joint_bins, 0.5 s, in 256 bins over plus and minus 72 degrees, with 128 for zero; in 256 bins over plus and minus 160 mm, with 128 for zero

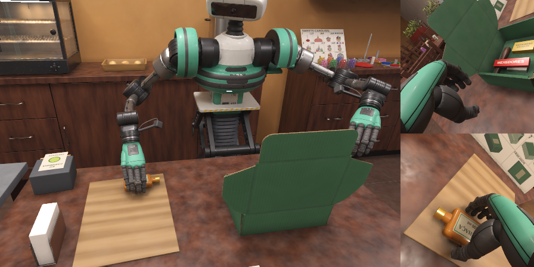R joints -29 39 28 122 52 -58 -8, 368 -403 780, 0 0 -100, 99 14 0, 78, tips 15 0 125, 21 93 126, 4 92 126, -13 93 121, -28 94 107. L joints 34 64 -23 108 88 -54 -24, 529 244 944, 18 -18 -97, -68 69 -25, 42, tips 15 -18 125, 21 -75 125, 4 -75 125, -13 -75 122, -28 -78 109. Torso joints 240. Base. Camera 1144 -342 1331, -88 17 -44, 18 98 2

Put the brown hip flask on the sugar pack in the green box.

128 128 128 128 128 128 128 155 128 129 128 128 121 128 127 124 128 128 123 128 128 122 128 128 128 128 128 128 128 128 112 128 128 128 128 128 128 128 128 128 128 128 128 128 128 128 128 128 128 128
